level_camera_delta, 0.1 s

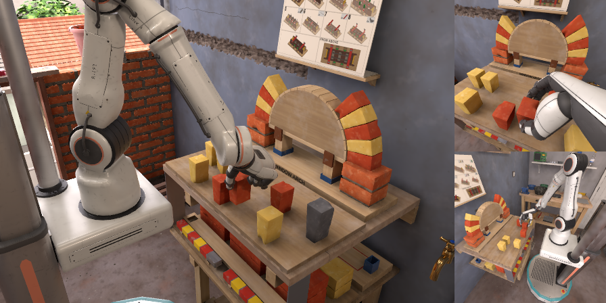R 37 584 927, -28 88 39, 81 0 59, 50, tips 21 30 177, 33 101 178, 9 101 178, -14 58 84, -30 58 76. Base. Camera 709, 0 46 89, 100 1 0

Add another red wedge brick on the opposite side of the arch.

R515457523496498499485t503532491i498483496m500483495r499501497l500501497 B500500500
